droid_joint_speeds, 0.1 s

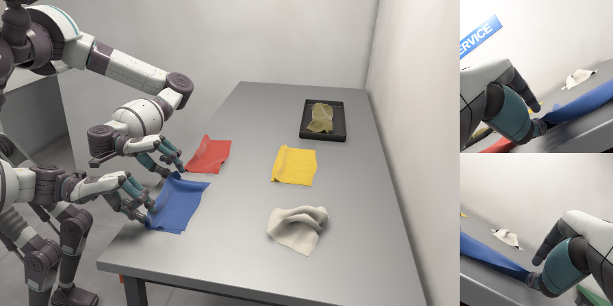R joints 93 78 -100 134 -36 -60 111, 652 -296 898, 73 3 -68, 68 2 73, 5, tips 21 40 153, 24 76 155, 9 54 92. L joints 93 24 -100 125 -26 -104 93, 648 -81 897, 74 1 -67, -67 -1 -74, 6, tips 21 -39 153, 24 -77 155, 9 -54 92. Torso joints 404. Base. Camera 1038 -982 1435, -22 87 -44, 97 24 0

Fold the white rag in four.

[-0.04, 0.07, 0.00, 0.09, -0.04, -0.03, 0.00, 0.93, 0.000, 0.000, 0.000, 0.000, 0.000, 0.000, 0.000, 0.000, 0.000, -0.02, -0.02, 0.00, 0.08, -0.04, -0.09, -0.05, 0.91, -0.001, 0.011, 0.003, -0.004, -0.011, 0.003, 0.000, 0.000, 0.000, 0.000, 0.000, 0.000, 0.00]
